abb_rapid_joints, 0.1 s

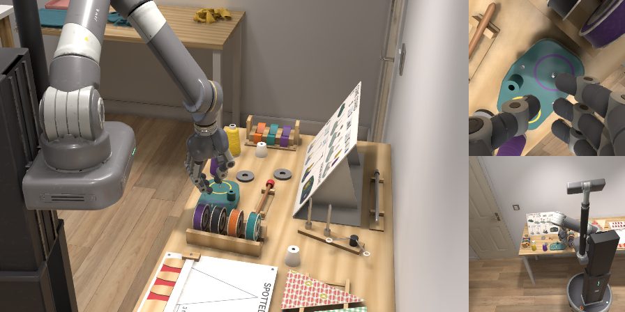R joints -94 51 -61 140 79 54 105, 347 252 114, 6 16 -98, -93 -34 -12, 14, tips 0 -20 176, 30 17 178, 0 17 178, -30 17 178. Torso joints 901. Base. Camera 417 -1145 1010, 0 86 -51, 100 1 1
MoveAbsJ [-94.2,51.0,-61.3,139.7,79.4,54.2,104.7], vmax, fine, tool0;
g_MoveTo 13.9;
Set_thumb [0.0,-19.9,176.3];
Set_index [30.3,17.4,178.3];
Set_middle [0.0,17.4,177.9];
Set_ring [-30.3,17.3,178.3];
Set_torso [901.0];
Set_base [0.0,0.0,0.0];

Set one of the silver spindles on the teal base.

MoveAbsJ [-90.3,49.2,-59.0,138.3,75.6,54.6,89.8], vmax, fine, tool0;
Set_thumb [0.0,-20.0,176.2];
Set_index [30.3,17.5,178.3];
Set_middle [0.0,17.2,177.4];
Set_ring [-30.3,17.5,178.3];
